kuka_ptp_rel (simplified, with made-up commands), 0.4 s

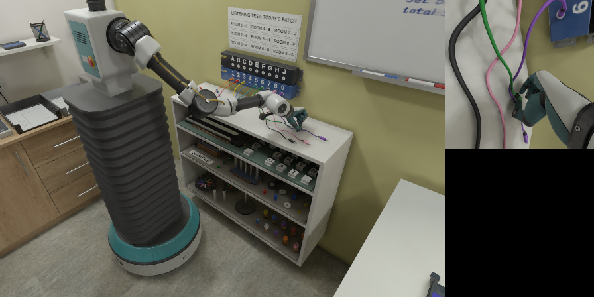R joints 18 41 62 42 -33 -53, 523 -624 863, 26 -53 -81, 93 36 6, 7, tips 17 31 106, 18 63 108, 6 43 74, -10 40 65, -22 40 59. Torso joints 413. Base. Camera -526 -1111 1549, 59 56 -58, 67 -74 -3

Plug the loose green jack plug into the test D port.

PTP_REL {A1 -1.52, A2 -0.11, A3 1.40, A4 -0.96, A5 0.42, A6 1.57}
GRIP(8.5)
SET_thumb({thumb_x 1.1, thumb_y -0.4, thumb_z 0.0})
SET_ring({ring_x 0.0, ring_y 0.9, ring_z 0.7})
SET_little({little_x 0.9, little_y -1.0, little_z 1.0})
